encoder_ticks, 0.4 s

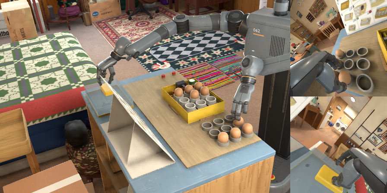R joints 62 72 -68 59 73 -37 30, 735 -572 902, 17 -5 -98, 93 -31 18, 22, tips 16 20 123, 26 72 125, 6 44 75, -13 40 67. L joints 98 62 -108 137 49 -79 125, 485 89 865, 1 1 -100, -94 -33 -1, 52, tips 16 -13 124, 27 -81 125, 6 -82 125, -13 -40 66. Torso joints 560. Base. Camera 1538 758 1704, -54 -67 -51, -74 66 -9
2755,2872,1275,2725,2877,1629,2392,22,16,20,123,26,72,125,6,44,75,-13,40,67,3161,2749,819,3611,2604,1148,3471,52,16,-13,124,27,-81,125,6,-82,125,-13,-40,66,560,0,0,2048

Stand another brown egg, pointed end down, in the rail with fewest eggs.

2754,2872,1275,2726,2876,1629,2393,22,17,20,123,26,72,125,6,44,75,-13,40,67,3120,2722,798,3585,2555,1160,3485,43,17,-18,124,27,-76,125,6,-76,125,-13,-40,67,560,0,0,2048
